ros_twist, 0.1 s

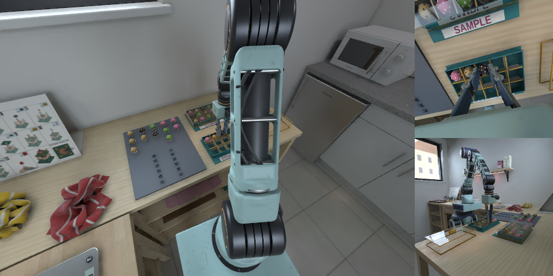R 485 -162 51, 0 -1 -100, 10 -100 1, 27. Base. Camera -7 107 626, 62 -23 -75, -35 -93 0

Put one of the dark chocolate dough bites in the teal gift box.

twist: {linear: {x: 0.003, y: -0.003, z: 0.007}, angular: {x: 0.00, y: 0.00, z: 0.00}}
gripper: {position: 0.034}
cmd_vel: {linear: {x: 0.000, y: 0.000}, angular: {z: 0.00}}
